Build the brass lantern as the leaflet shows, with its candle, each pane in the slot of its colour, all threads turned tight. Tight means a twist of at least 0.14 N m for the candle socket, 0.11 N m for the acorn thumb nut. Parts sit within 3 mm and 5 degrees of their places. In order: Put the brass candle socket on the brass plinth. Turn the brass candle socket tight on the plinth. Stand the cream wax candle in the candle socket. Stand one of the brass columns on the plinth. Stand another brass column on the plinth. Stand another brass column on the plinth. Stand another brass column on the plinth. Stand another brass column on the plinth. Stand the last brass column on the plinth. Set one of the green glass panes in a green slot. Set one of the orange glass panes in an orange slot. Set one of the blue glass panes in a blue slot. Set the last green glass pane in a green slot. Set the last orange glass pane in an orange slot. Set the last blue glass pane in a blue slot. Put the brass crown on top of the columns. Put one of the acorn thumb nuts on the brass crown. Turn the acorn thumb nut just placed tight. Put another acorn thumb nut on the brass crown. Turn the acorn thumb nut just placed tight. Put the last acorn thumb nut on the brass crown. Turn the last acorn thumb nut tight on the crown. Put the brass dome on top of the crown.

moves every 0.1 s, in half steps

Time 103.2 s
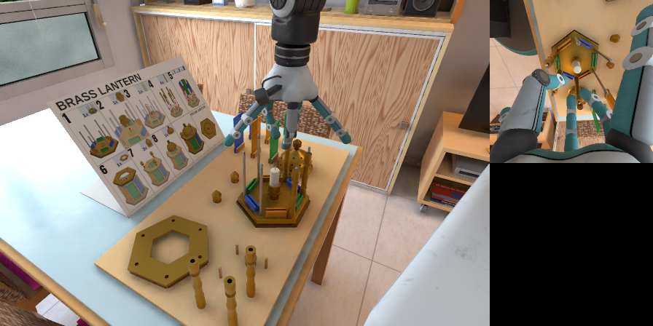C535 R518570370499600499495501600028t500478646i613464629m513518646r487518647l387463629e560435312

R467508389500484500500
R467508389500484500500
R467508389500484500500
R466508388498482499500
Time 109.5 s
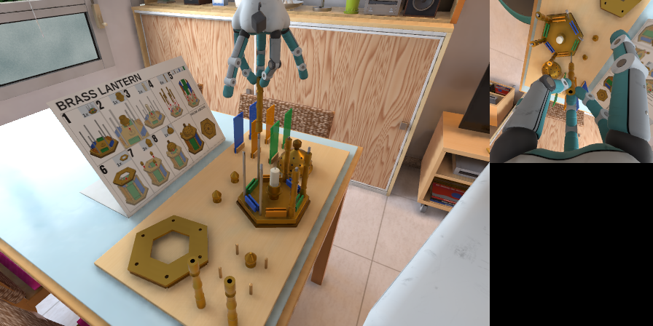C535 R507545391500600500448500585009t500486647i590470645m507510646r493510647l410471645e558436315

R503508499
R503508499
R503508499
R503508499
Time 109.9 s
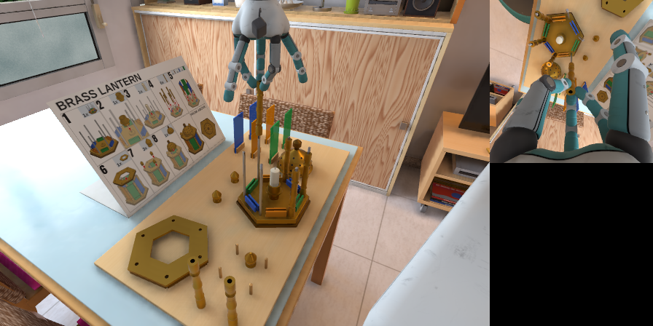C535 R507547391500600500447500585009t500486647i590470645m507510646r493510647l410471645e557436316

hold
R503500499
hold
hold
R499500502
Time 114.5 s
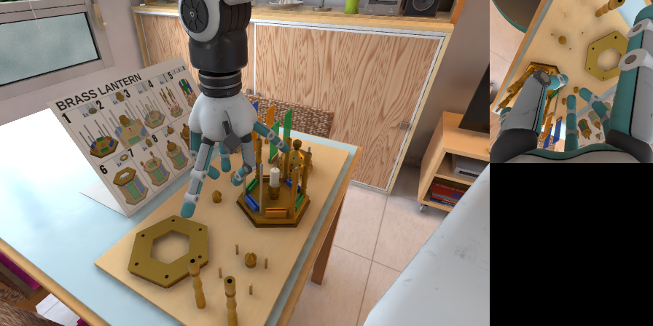C535 R491572343501600500427501568028t500478647i612464630m513518646r487518646l388463629e549436304

R463508384499480502500
R463510384497480501500
R464516394497484501500
R471522411498486504500
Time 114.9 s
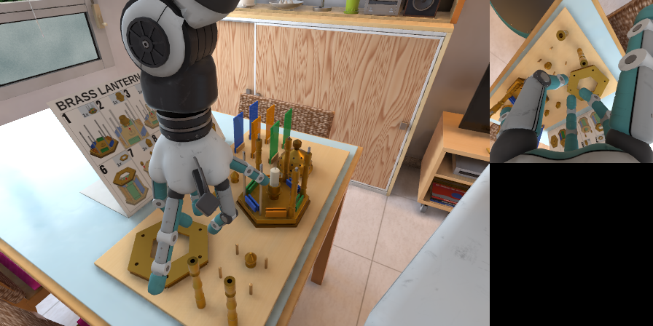C535 R483574321501600501419500558028t500478647i612464630m513518646r487518646l388463629e546435297

R484530446
R496532482497498501500
R502522501
R501508503
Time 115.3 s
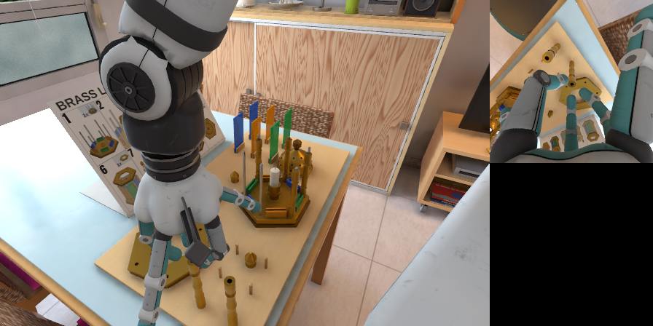C535 R480581312500600500416500554028t500478647i612464630m513518646r487518646l388463629e541437296

hold
hold
hold
R502506501
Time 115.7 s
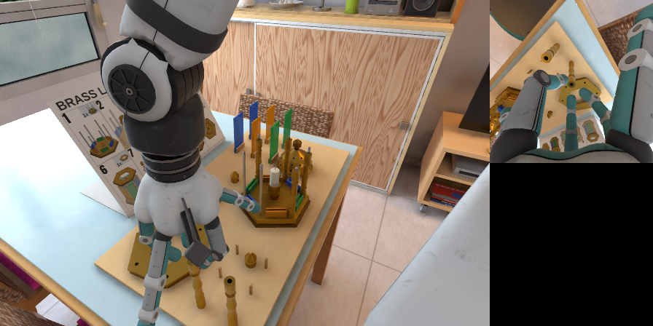C535 R480581312500600500416500554028t500478647i612464630m513518646r487518646l388463629e540438296

R499514502
R499522502
R502524501t500502500i501500499m499499500r501499500
R503520499t500506500m498496500r503496500
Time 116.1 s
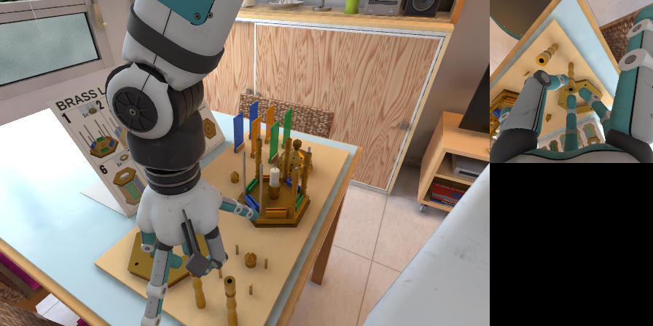C535 R480585312500600500416500554027t500479647i612464630m513518646r487518646l388463629e537440297

R503510499
R503504499t500506500m497496500r503496500
Rt500506500m497496500r503496500
Rt500506500m497496500r503496500
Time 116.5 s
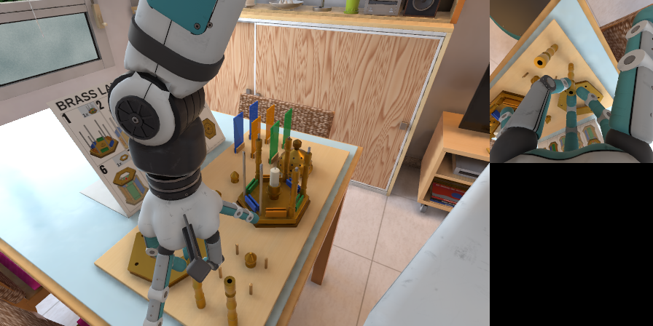C535 R480587312500600500416500555014t500487647i611464631m509513647r491513647l388463629e535440297

Rt500502500m497496500r500499500
Rt500500499
Rt500508495i501500499m497496497r504494496l501501501
Rt500515492i498501502m494492494r508490494l506502505
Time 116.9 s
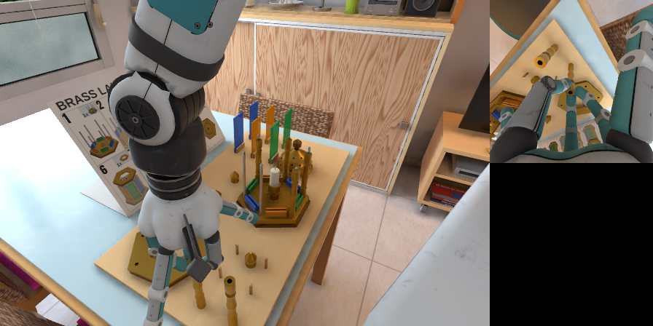C535 R480587312500600500416500554012t500487647i611464631m508511647r491513647l388463630e535440297

Ri495502504
R502494501i493502505r507490494l506502505
R502480501t500512493i493502505r506489493l506502505
R504460502i494502504l506502505
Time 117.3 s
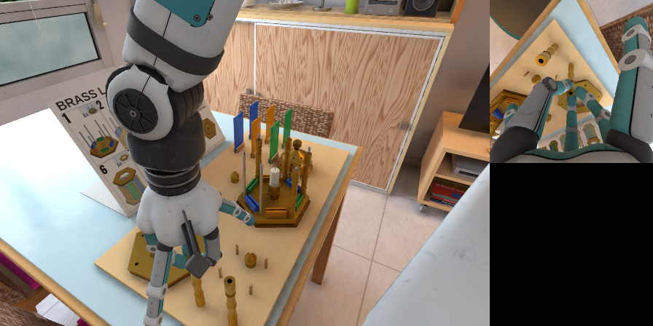C535 R479585312500600500416500554010t500489647i603467638m508511647r492513647l396466636e536440297

R508430511502494501500i494502504l506502504
R511410526500486500500i493502504m494492494r507488493l506502504
R520414559500472500500t500514491i493502504m493491493r507487492l507502504
R529432589500458500500t500516490i493502504m493490492r508486491l507502504
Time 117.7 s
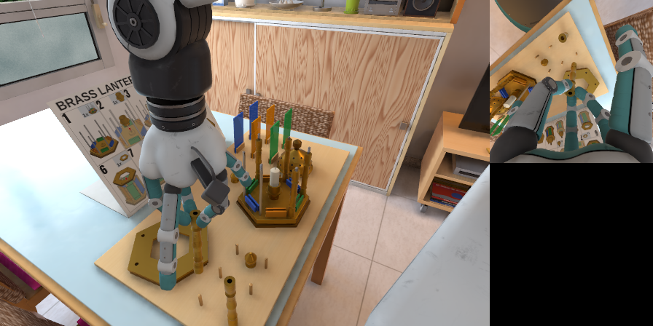C535 R482568321499600500409499541010t500489647i595469642m507511646r491513647l404469641e550434296

R534446605500450500500i494502503r509486491l506502503
R534452610501444498500l505502503
R534452610501440498500i497501501l504502502
R535452610503440499500
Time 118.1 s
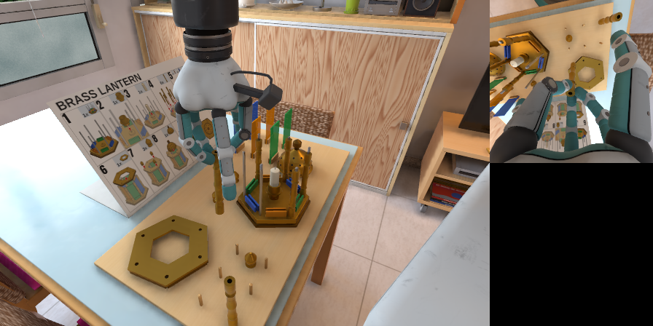C535 R489557344500600499400500500010t500489647i589471645m507510645r491513647l410471645e556433299

R535454610503440499500
R535454610503442499500
R535456608501448498500
R531460597501458498500r509485490
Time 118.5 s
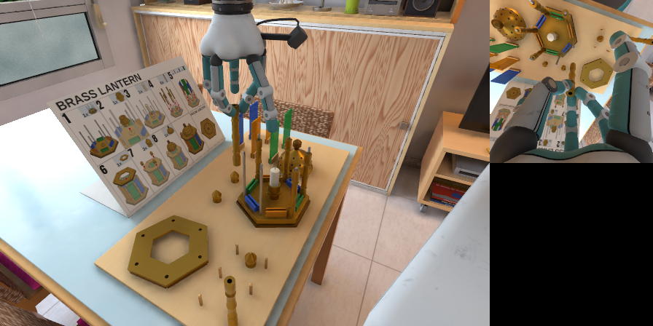C535 R496548367500600499408500461010t500489647i589471645m507510645r491513647l411471645e558433305

R523478570502472501500
R515496540502484501500
R507502515
hold
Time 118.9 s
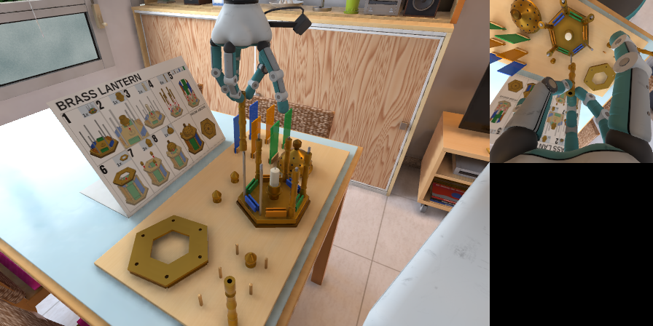C535 R499547375500600500412500452010t500489647i589471645m507510645r491513647l411471645e558434308

R503498499
hold
hold
hold
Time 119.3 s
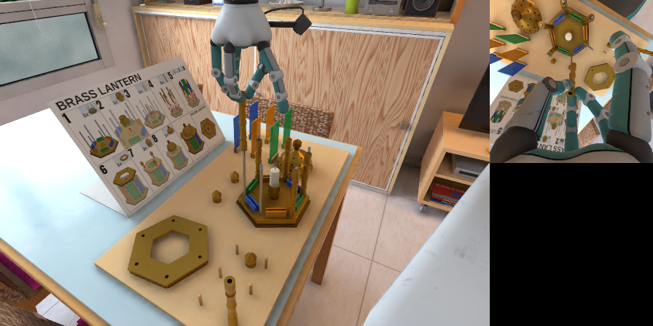C535 R499547375500600500412500452010t500489647i589471645m507510645r491513647l411471645e558434308

hold
R502498505
R503498511
R504498509t499516490m493491494r509484490
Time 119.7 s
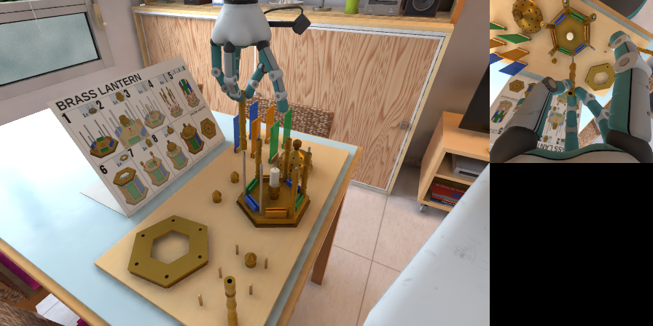C535 R499547377500600500412500452010t500489647i589471645m507510645r491513647l411471645e557434309

hold
R503502499
R503506499
R503510499
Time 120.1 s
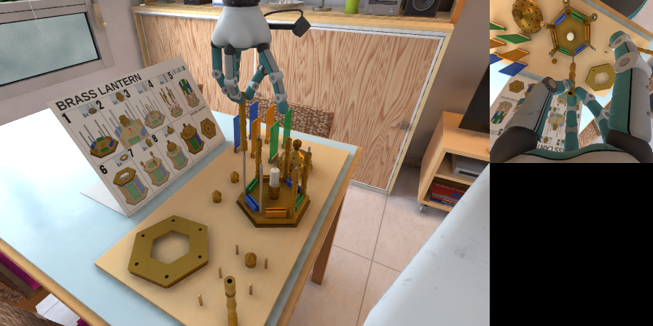C535 R499548377500600500412500452010t500489647i589471645m507511646r491513647l411471645e557435310

R503508499
R503508499
R503506499
R503504499
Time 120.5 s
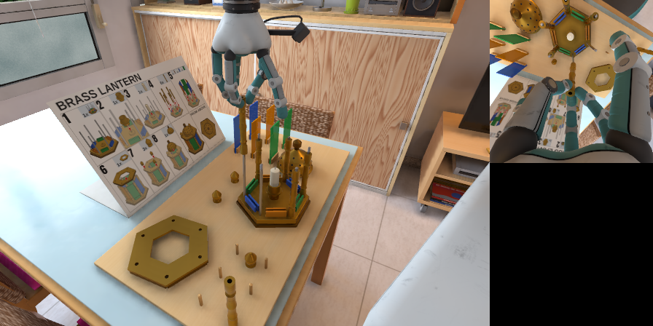C535 R499550377500600500412500452010t500489647i589471645m507511646r491513647l411471645e556435310

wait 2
Rt499516490r509484489
R503500499t499516490
R506508494506500501500t499516490
R507522488510500503500t499516490
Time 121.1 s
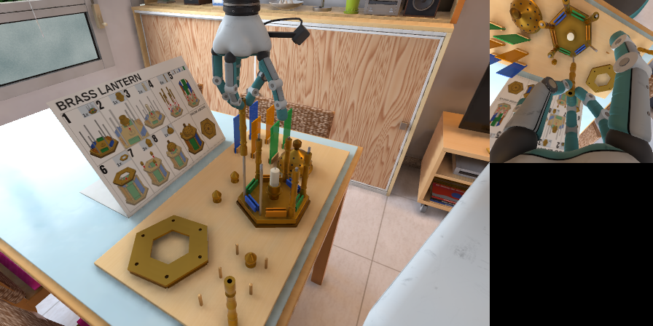C535 R499551377500600500412500452010t500489647i589471645m507511646r491513647l411471645e556435310

R507542488510500503500t499516490
R505560491506500501500t499516490
R503570495504500502500t499516490
R503572499t499516490
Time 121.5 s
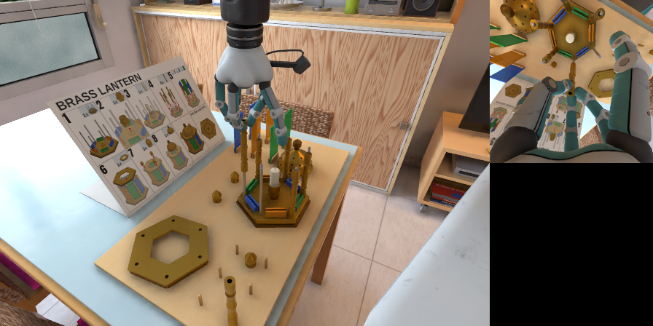C535 R499564375498600506412502452010t500489647i589471645m507511646r491513647l411471645e554436312

R503570499t499516490
R503566499t498516490
R504554497t498516490r509483489
R503542499t499512493m495493496r507487492
